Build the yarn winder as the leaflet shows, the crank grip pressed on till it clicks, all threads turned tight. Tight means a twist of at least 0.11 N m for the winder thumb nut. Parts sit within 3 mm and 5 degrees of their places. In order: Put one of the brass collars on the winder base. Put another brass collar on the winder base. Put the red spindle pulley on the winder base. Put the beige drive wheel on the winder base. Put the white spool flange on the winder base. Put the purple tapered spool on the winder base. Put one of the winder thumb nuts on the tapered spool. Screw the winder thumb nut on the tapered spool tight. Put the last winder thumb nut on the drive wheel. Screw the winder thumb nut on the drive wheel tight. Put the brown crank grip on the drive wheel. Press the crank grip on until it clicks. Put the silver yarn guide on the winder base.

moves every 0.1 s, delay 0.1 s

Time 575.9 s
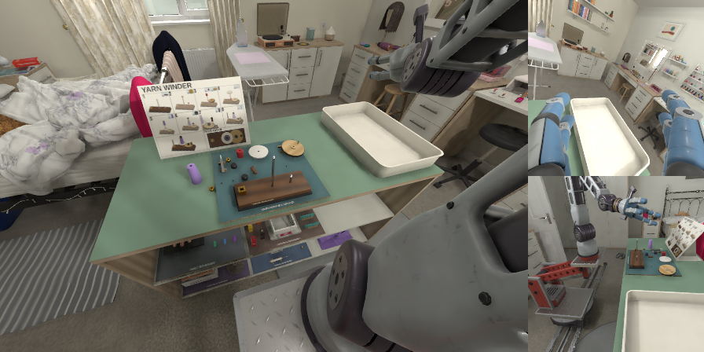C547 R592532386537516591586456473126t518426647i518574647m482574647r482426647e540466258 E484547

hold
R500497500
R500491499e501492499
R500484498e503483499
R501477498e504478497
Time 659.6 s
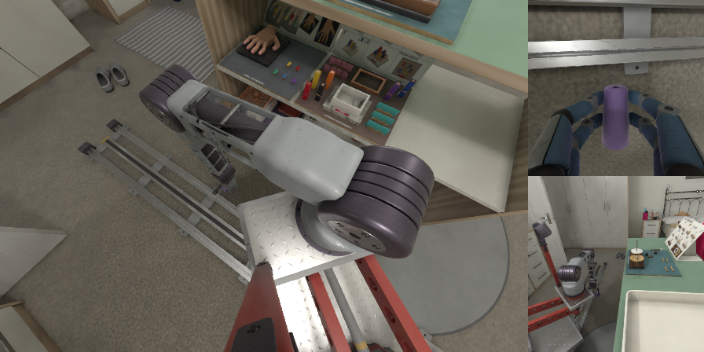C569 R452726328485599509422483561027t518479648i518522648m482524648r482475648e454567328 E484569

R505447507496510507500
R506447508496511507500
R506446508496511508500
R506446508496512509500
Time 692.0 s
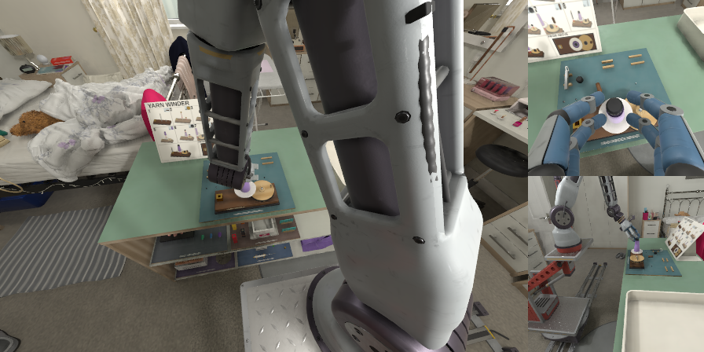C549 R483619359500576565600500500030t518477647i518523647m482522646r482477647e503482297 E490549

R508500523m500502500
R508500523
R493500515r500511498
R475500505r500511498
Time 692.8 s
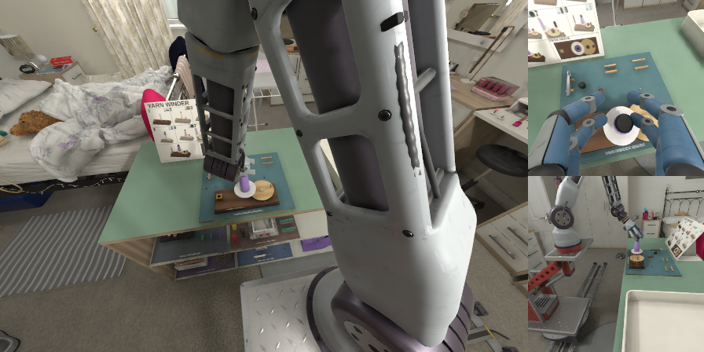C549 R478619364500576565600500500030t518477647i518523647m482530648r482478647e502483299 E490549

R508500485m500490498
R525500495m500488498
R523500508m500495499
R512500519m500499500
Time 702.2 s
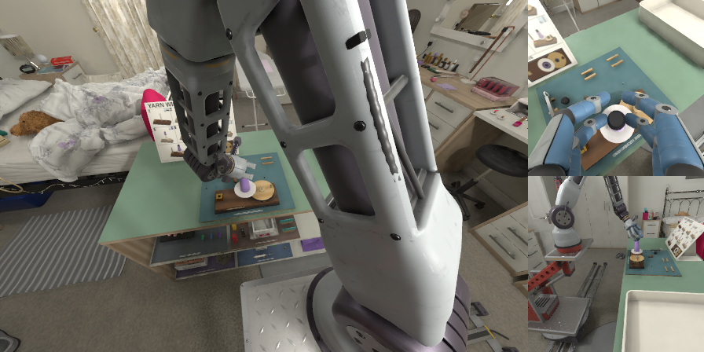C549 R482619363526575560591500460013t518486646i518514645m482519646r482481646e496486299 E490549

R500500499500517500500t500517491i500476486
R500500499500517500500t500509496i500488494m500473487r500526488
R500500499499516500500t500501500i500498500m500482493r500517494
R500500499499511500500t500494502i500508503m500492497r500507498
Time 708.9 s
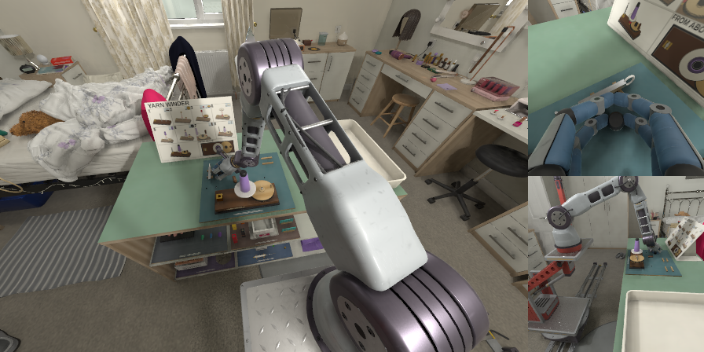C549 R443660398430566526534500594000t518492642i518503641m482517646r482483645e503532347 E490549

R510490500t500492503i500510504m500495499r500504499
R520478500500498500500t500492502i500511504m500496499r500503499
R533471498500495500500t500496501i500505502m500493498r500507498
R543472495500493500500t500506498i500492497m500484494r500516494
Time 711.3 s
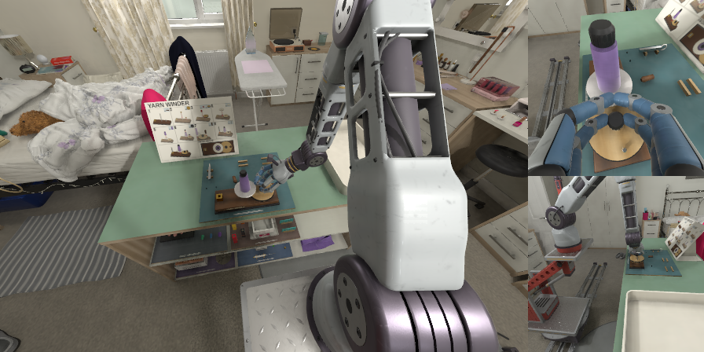C549 R496642364426567500500500600000t518492642i518503641m482516646r482482646e543507342 E490549

R499507500t500500501i500499500m500484494r500516494
R500504500t500493503i500509504m500494498r500506498
R500502500t500492503i500511504m500496499r500503499
R500502500t500495501i500508503m500494498r500505498
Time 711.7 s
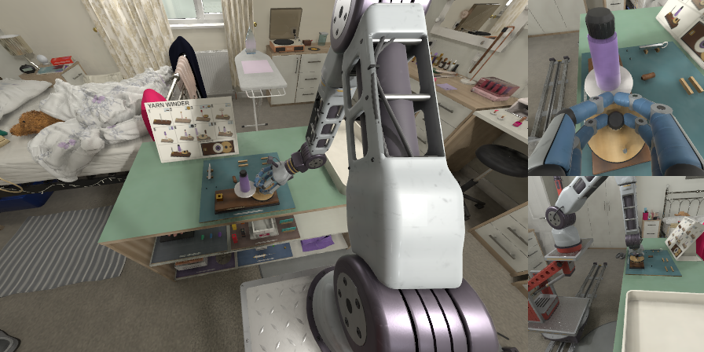C549 R496644364426567500500500600007t518487645i518509644m482517646r482481646e543509344 E490549

Rt500504498i500495498m500486495r500514495
Rt500498500i500502501m500493497r500507497
Rt500490502i500510502m500507500r500493500
Ri500511503m500506500
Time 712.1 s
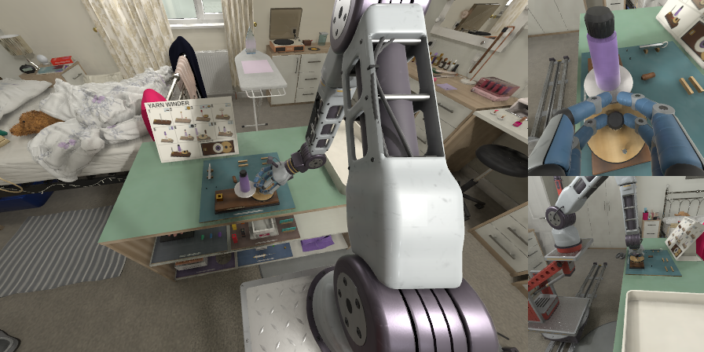C549 R496644364426567500500500600009t518486644i518511644m482517646r482481646e543509344 E490549

Rt500494502i500509502m500507500r500492501
Ri500505501r500497501
Rm500501500r500501500
Rm500499501r500503500
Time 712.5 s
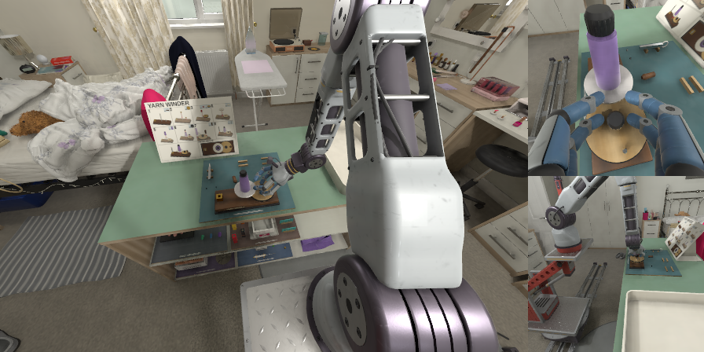C549 R496644364426567500500500600029t518477647i518522647m482524646r482475646e543510344 E490549

hold
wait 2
R500501500500495501500
R501501499500490502500
R501502500499488502500
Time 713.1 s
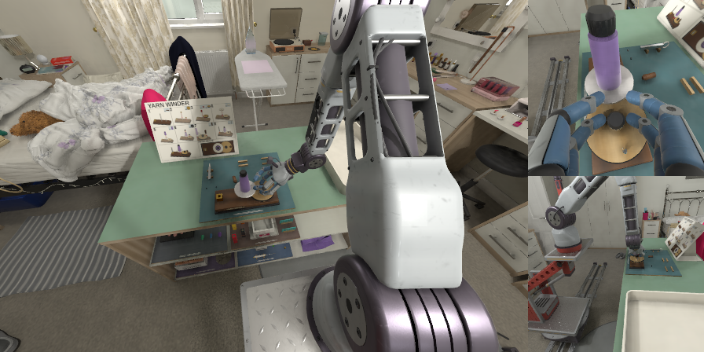C549 R496644364425566498497500600029t518477647i518522647m482523647r482477646e543510344 E490549

R500502501499489502500
R499501506500494501500
R497500511
R489500512
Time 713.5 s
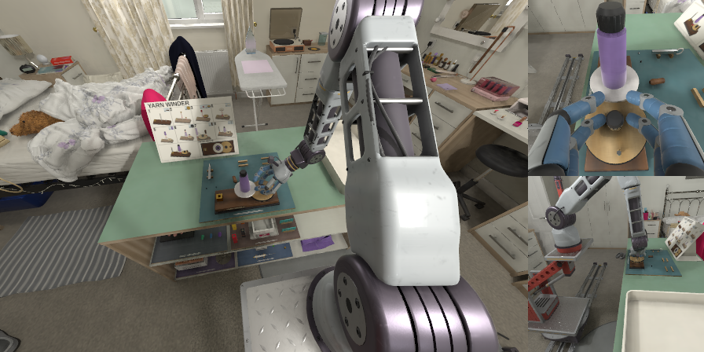C549 R496645364425564487483500599029t518477647i518522647m482523647r482477646e543513346 E490549

R483500508r500504500
R487500490r500509499
R499500475r500509499
R512500479r500503500
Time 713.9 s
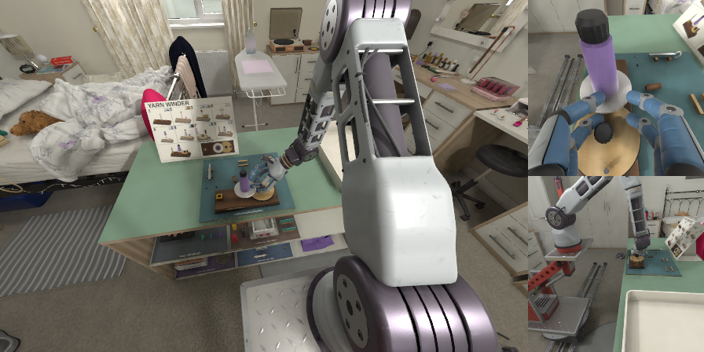C549 R491645365425564487483500598029t518477647i518522647m482523647r482475647e540513346 E490549

R520500492
R523500495r500499500
R523500495r500499500
R514500510m500488497
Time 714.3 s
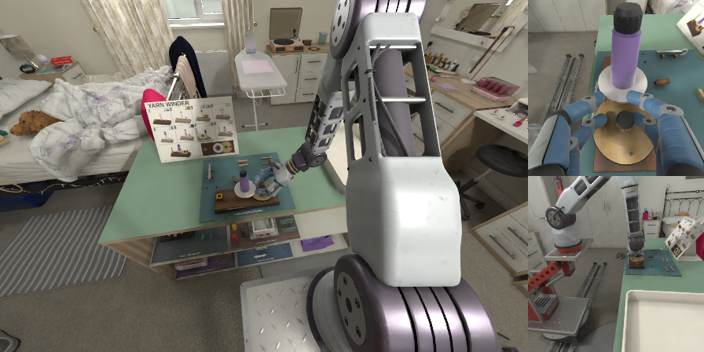C549 R498645360424564487483499599029t518477647i518522647m482533649r482478647e545512346 E490549

R501500525m500486497
R488501521m500493498
R480500508m500499500
R476500505500500500500m500502501
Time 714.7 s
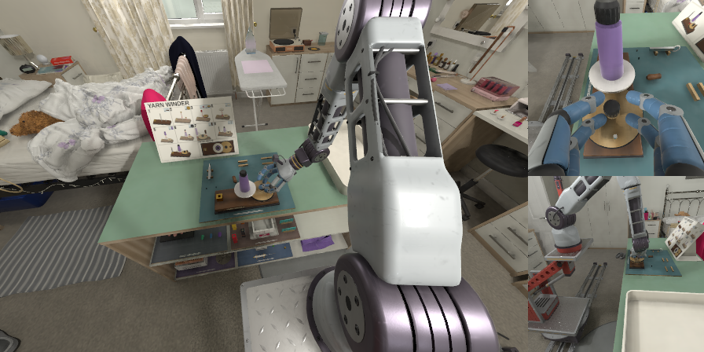C549 R499645366425564487483500598029t518477647i518522647m482521646r482477647e546514347 E490549

R477500505r500505499
R487500490r500509498
R499499474r500509498
R511500479r500503500
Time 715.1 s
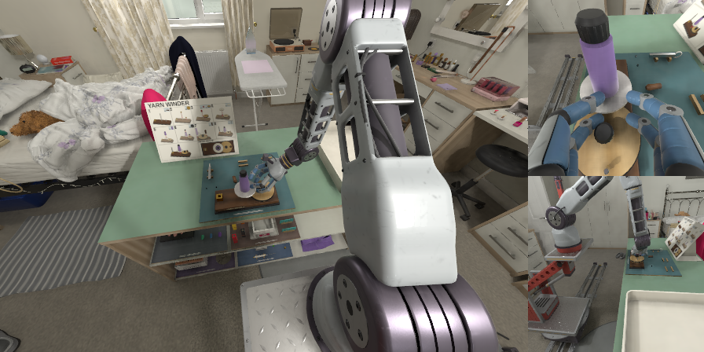C549 R491645365425564486482500598029t518477647i518522647m482522647r482475647e540514346 E490549

R520501492r500500501
R524500496
R523500496m500495498r500499500
R514500510m500488497
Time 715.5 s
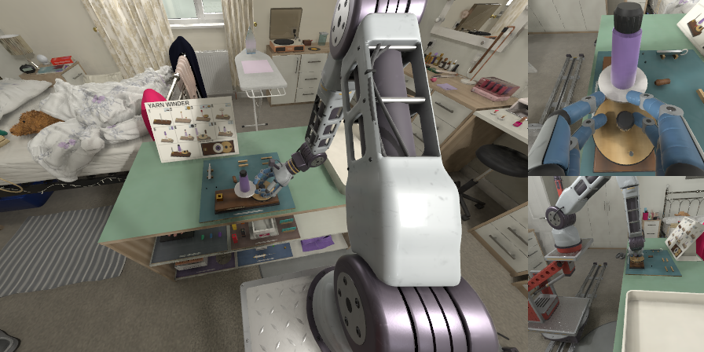C549 R499645360424564487483499598029t518477647i518522647m482534649r482478647e547512346 E490549

R501500525m500486497
R488500521m500493499
R480500508m500499500
R476500504m500502501
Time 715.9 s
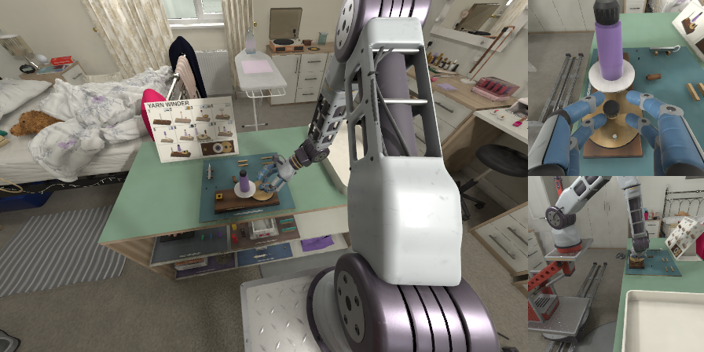C549 R499645366425564486482500598029t518477647i518522647m482521646r482477647e546514347 E490549

R477500505
R487500490r500509498
R500500474m500501500r500509498
R512500479r500503500
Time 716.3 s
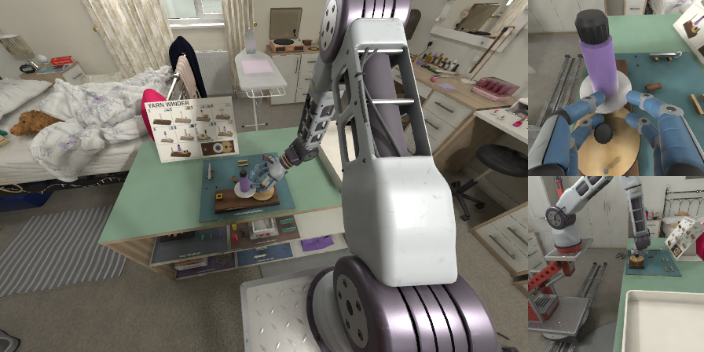C549 R491645365425564486482500598029t518477647i518522647m482522647r482475647e540513346 E490549

R520500492
R523500496r500499501
R523500495r500499500
R514500510m500488498
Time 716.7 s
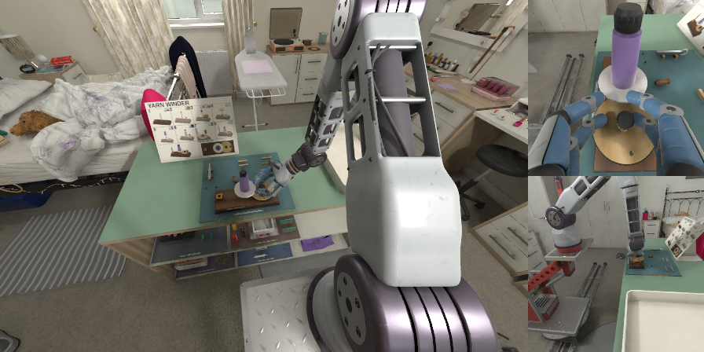C549 R499645360424564487483499598029t518477647i518522647m482534649r482478647e547512346 E490549

R501500525m500486497
R488501521m500493498
R480500508m500499500
R476500505m500502501
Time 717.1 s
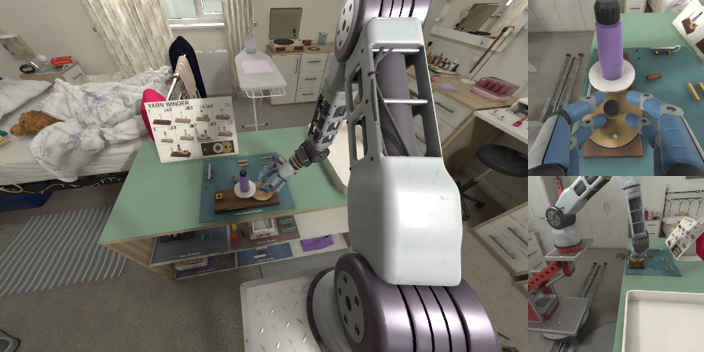C549 R498645366425564486482500598029t518477647i518522647m482521646r482475647e544514347 E490549

R477500505
R487500490r500509498
R500500474m500501500r500509498
R512500479r500503500
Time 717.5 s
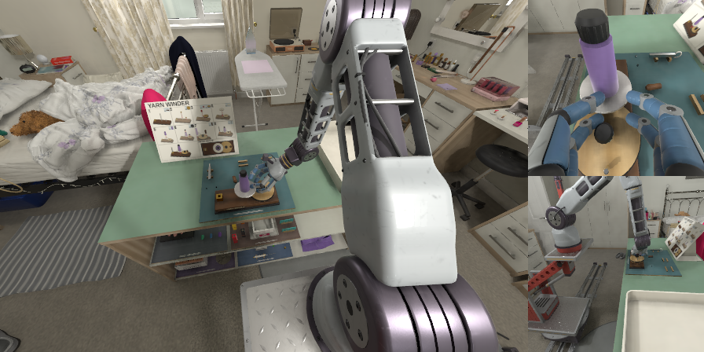C549 R491645365425564486482500598029t518477647i518522647m482522647r482475647e540514346 E490549

R520500492r500500501
R523500496
R523500496m500494498r500499500
R514500510m500488497
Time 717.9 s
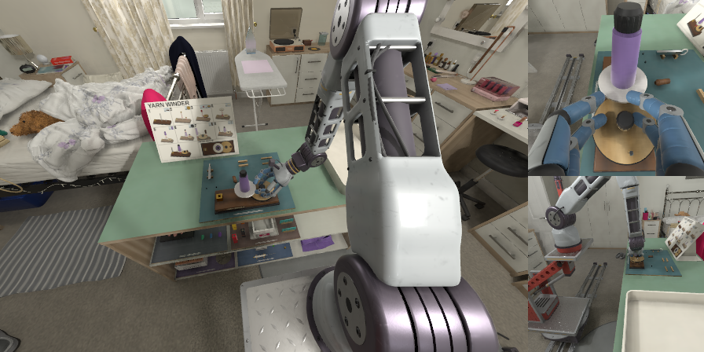C549 R499645360424564487483499598029t518477647i518522647m482534649r482477647e547512346 E490549

R501500525m500486497
R488500521m500494499
R480500508m500500501
R476500504m500502501
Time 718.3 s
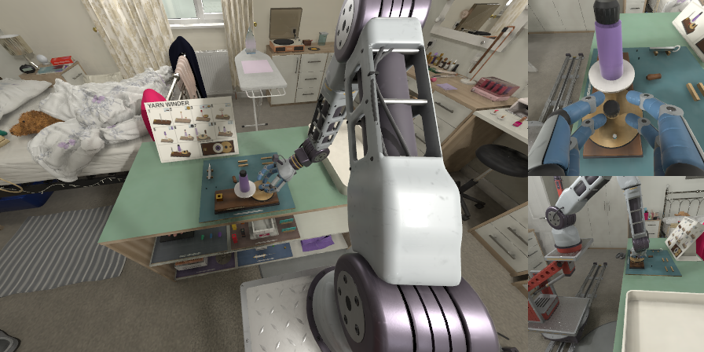C549 R499645366425564486482500598029t518477647i518522647m482521646r482477647e546514347 E490549

R477500505r500505499
R487500490m500501500r500509499
R500500474r500509499
R512500479r500504500
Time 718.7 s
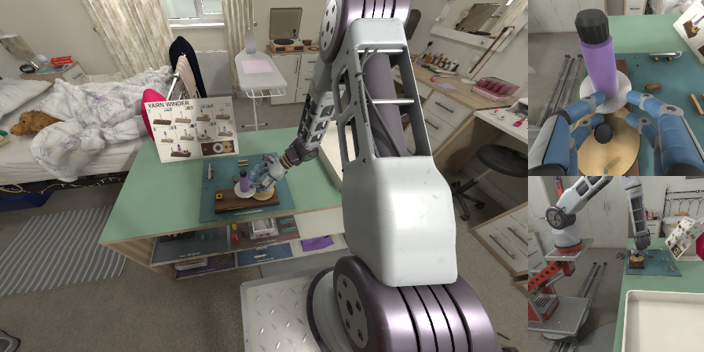C549 R491645364425564487483500598029t518477647i518522647m482522647r482476647e540513346 E490549

R520500492r500500499
R523500496r500498500
R523500495
R514500510m500488497
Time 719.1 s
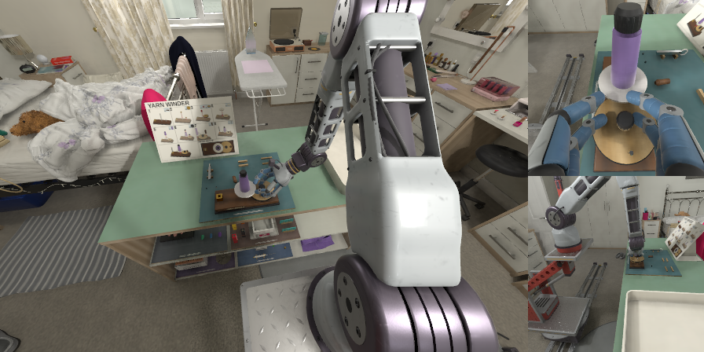C549 R499645360424564487483499598029t518477647i518522647m482534649r482478646e547512346 E490549

R501500525m500486497
R488501521m500493498
R480500508m500499500
R476500505m500502501
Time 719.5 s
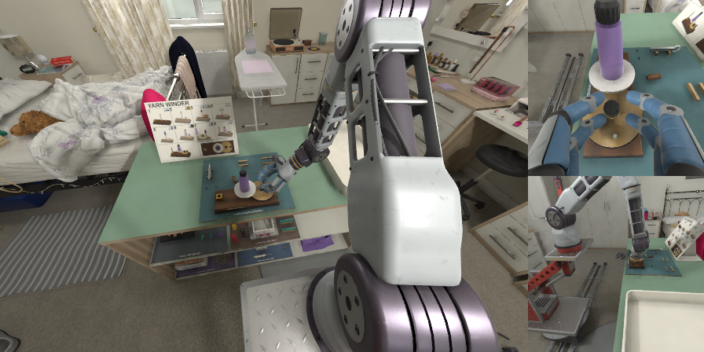C549 R499645366425564486482500598029t518477647i518522647m482521646r482477647e546514347 E490549

R477500505r500505500
R487500490r500510499
R498499474r500509498
R501499478r500503499
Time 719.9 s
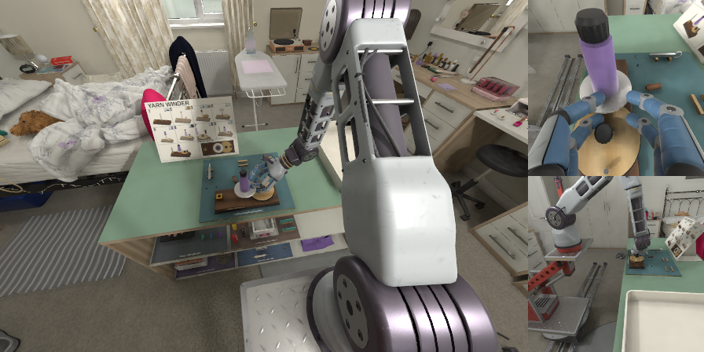C549 R491645364425564487483500598029t518477647i518522647m482522647r482477647e540513346 E490549

Rr500499500
hold
hold
R510501500
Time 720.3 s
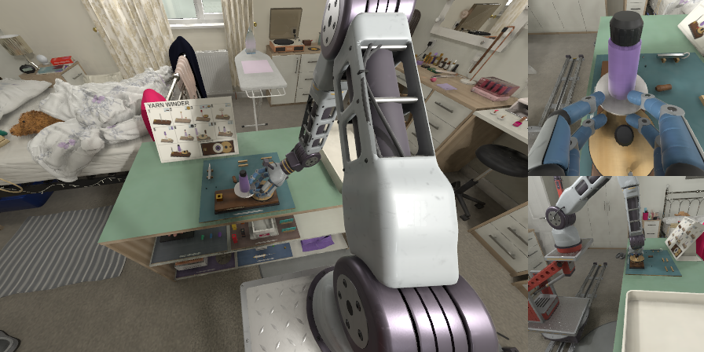C549 R491645360425564487483500599031t518477647i518524647m482522647r482477647e540512345 E490549

R521501500
R525500497
R523500496
R513500510m500488497
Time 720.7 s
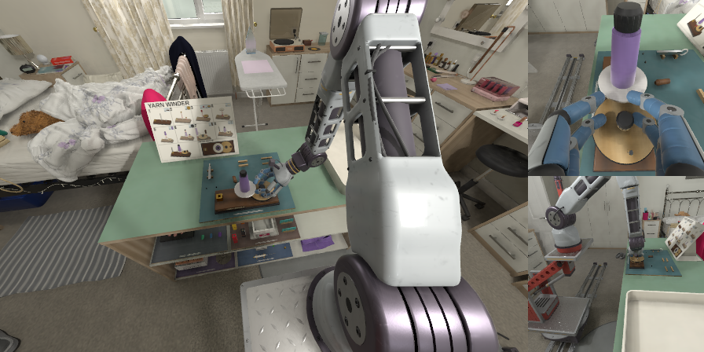C549 R498645360424564487483500598030t518477647i518523647m482533649r482477647e545512346 E490549

R501500525m500486497
R488500521m500493498
R480500508m500499500
R476500504m500502501
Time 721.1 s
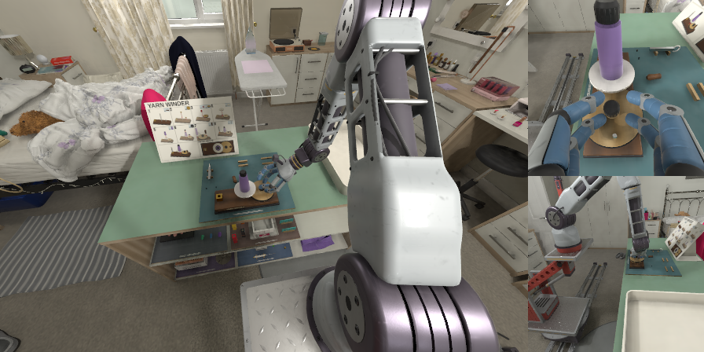C549 R499645366425564486482500598030t518477647i518523647m482521646r482477647e546514347 E490549

R477500505r500505499
R487500490r500509499
R500500474m500501500r500509498
R512500479r500504500
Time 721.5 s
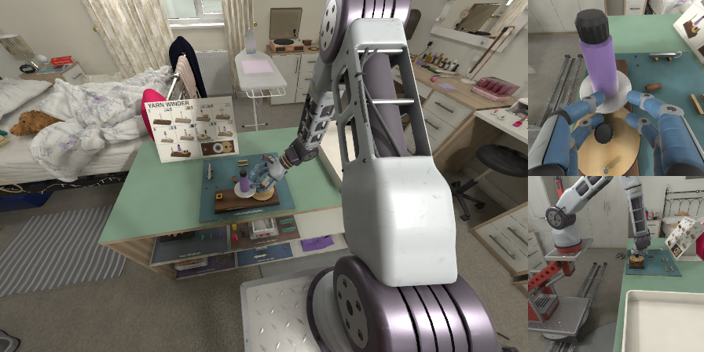C549 R491645365425564486482500598030t518477647i518523647m482522647r482475647e540513346 E490549

R520500492r500500499
R523500496r500499500
R523500495
R514500510m500488498
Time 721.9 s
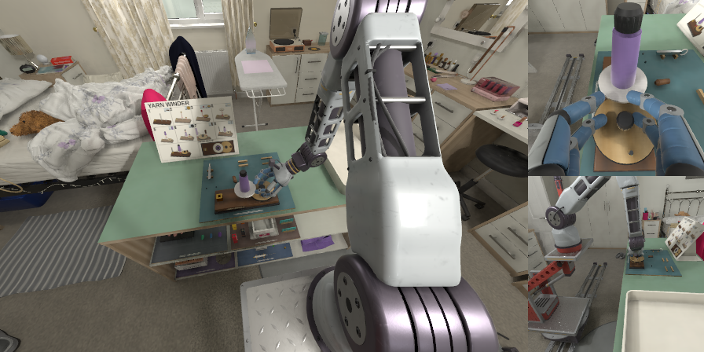C549 R498645360424564487483500598030t518477647i518523647m482533649r482478646e545512346 E490549

R501500525m500486497
R488501521m500493498r500499500
R480500508m500499500
R476500505m500502501
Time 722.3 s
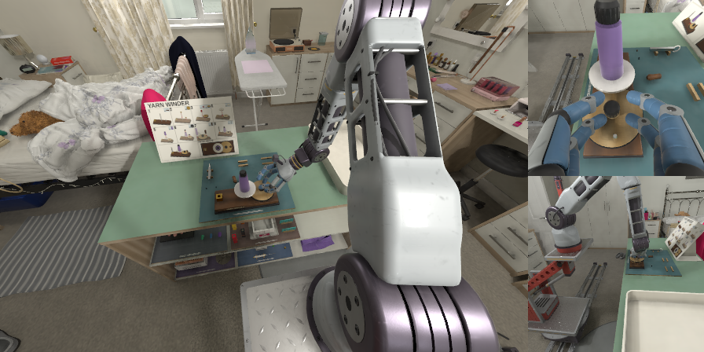C549 R498645366425564486482500598030t518477647i518523647m482520646r482475646e544514347 E490549

R477500505
R487500490r500509499
R500499474m500501500r500510499
R512500479r500504500
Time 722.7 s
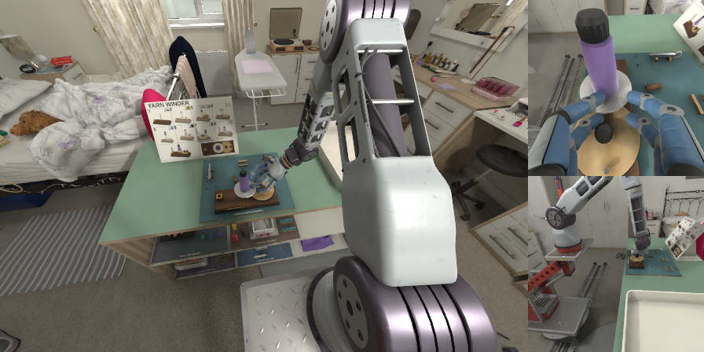C549 R491645365425564486482500598030t518477647i518523647m482522647r482475647e540514346 E490549

R520500492r500501500
R523500496r500498500
R523500495
R514500510m500488497
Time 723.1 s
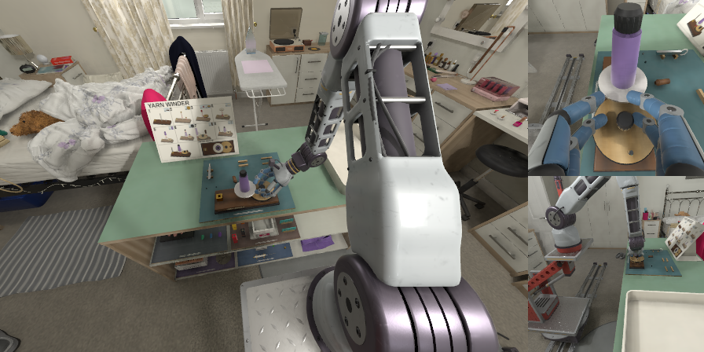C549 R499645360424564487483499598030t518477647i518523647m482534649r482478647e547512346 E490549

R501500525m500486497
R488501522m500493498
R480500508m500499500
R476500504m500502501
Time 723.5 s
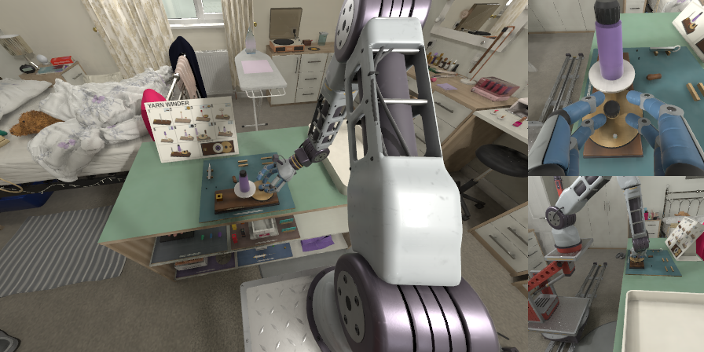C549 R498645366425564486482500598030t518477647i518523647m482521646r482475647e544514347 E490549

R477500505r500505500
R486500491r500510499
R500500474r500510499
R512500478r500504499
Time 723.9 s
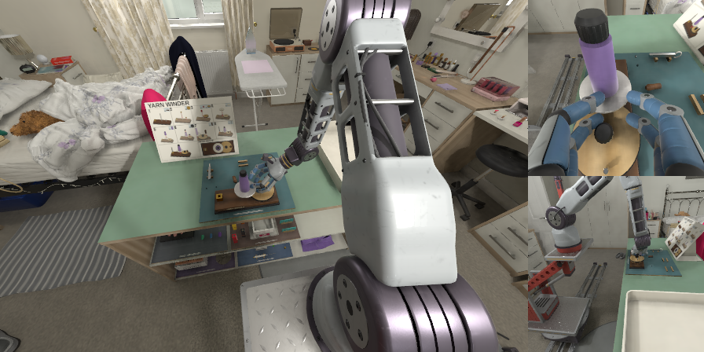C549 R491645365425564486482500598030t518477647i518523647m482522647r482475647e540514346 E490549

R520500492r500500499
R524500496r500498500
R524500497m500495498
R515499510m500488497
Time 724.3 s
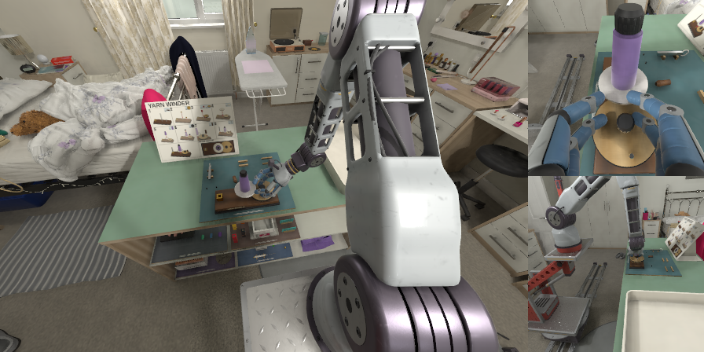C549 R499645360424564487482500598030t518477647i518523647m482535649r482478646e547512346 E490549

R502500524m500486496
R490501515m500494499
R483500497m500500501
R487499492m500502501
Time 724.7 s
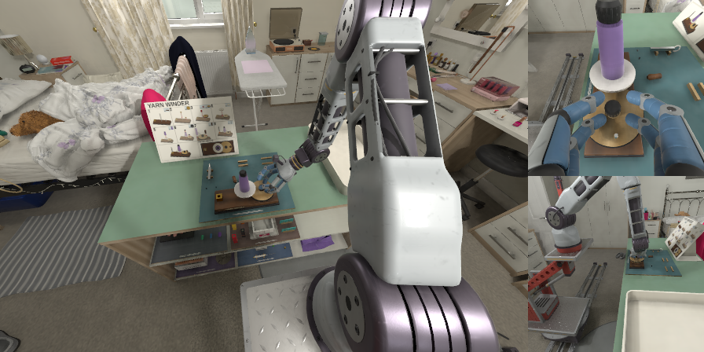C549 R499645365425564486482500598030t518477647i518523647m482521646r482477647e546514347 E490549

hold
hold
hold
R499500499500507500500t500503500i500498500m500498500r500502500
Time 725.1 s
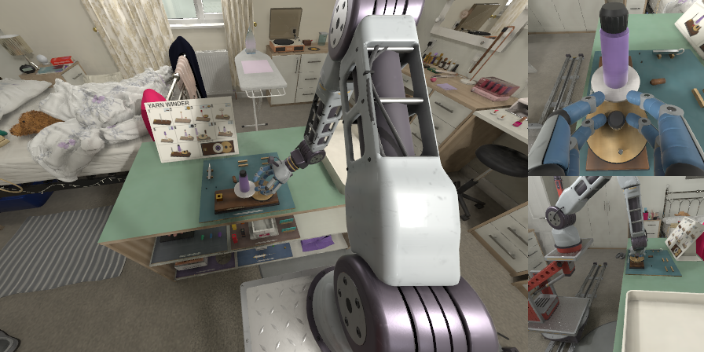C549 R496645363425564487483500598030t518477647i518523647m482523647r482477647e544513346 E490549

R499500499500514500500t500506500i500494500m500495500r500505500
R500500500500517500500t500506500
R500500501500517500500t500506500i500494500m500495500r500505500
R500500500500517500500i500495500m500501500r500505500
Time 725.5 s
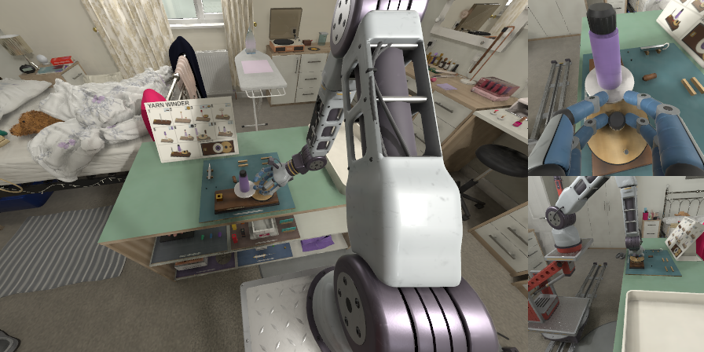C549 R496645364424564504505500600017t518484647i518517647m482520647r482481647e544511345 E490549

R500500499500517500500t500505498i500493497m500491497r500508497
R500500499501517500500t500510495i500485493m500482493r500516493
R500500500501517500500t500512494i500483492m500478491r500519491
R501500500500517500500t500507496i500489495m500480491r500517493
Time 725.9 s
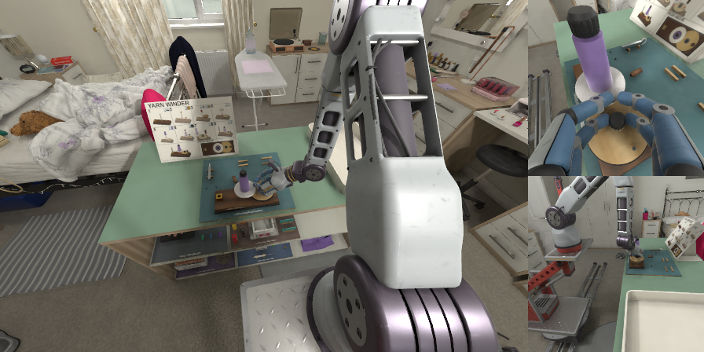C549 R496645364426564521527500596000t518492644i518507643m482520647r482484646e542510344 E490549

R501499500500517500500t500501500i500498500m500484494r500512496
R501499499500517500500t500494502i500508503m500494498r500502500
R500500500500516500500
R500500500500511500500t500498501i500504502m500491497r500505499
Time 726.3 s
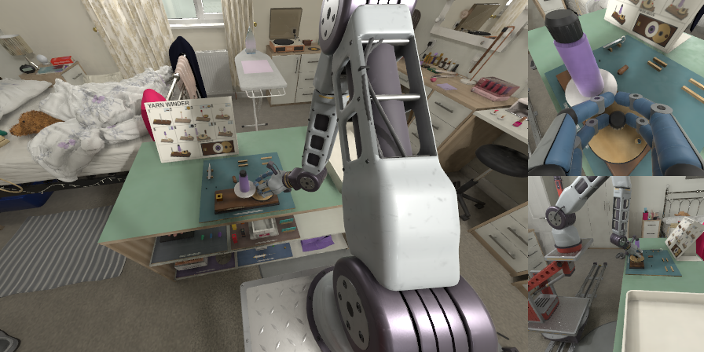C549 R496645365435564540553500585005t518489645i518510644m482519647r482483646e537510344 E490549

Rt500505498i500494497m500485494r500513495
Rt500511495i500484493m500477490r500521491
Rt500511495i500484492m500475489r500522490
R500500500500501500500t500506497i500491495m500477490r500520491
